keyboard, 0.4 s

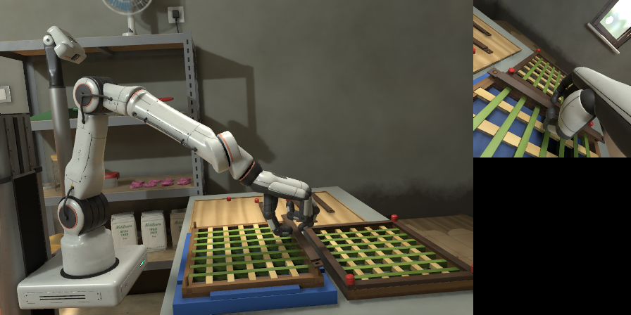R 137 339 933, 19 98 2, 98 -19 7, 4, tips 25 48 155, 26 83 157, 9 64 89, -14 61 79, -31 59 72. Base. Camera 1171, -1 14 99, 100 6 0

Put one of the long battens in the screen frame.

> d1 f9 j6 x4
